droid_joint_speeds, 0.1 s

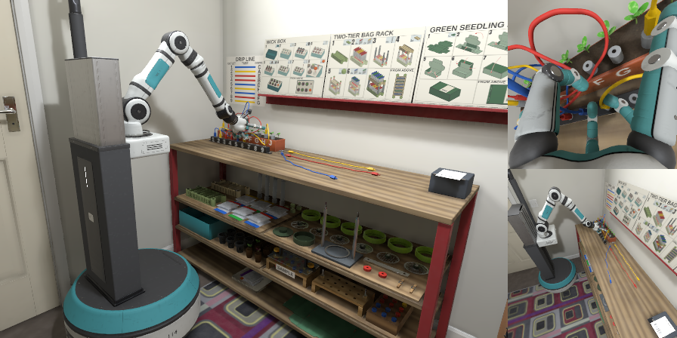R joints 7 30 115 146 25 24, 740 -15 869, 83 13 -55, -54 -8 -84, 32, tips 0 -23 133, 112 -36 130, 15 20 133, -14 20 133, -113 -36 129. Torso joints 563. Base. Camera -622 -1312 1173, 71 65 -27, 68 -74 2

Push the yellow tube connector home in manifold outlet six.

[0.00, 0.00, 0.03, 0.03, 0.02, -0.03, 0.84, 0.000, 0.044, -0.020, -0.023, 0.005, 0.023, -0.028, -0.041, -0.019, 0.031, -0.031, -0.019, 0.020, 0.010, 0.021, 0.000, 0.000, 0.000, 0.00]
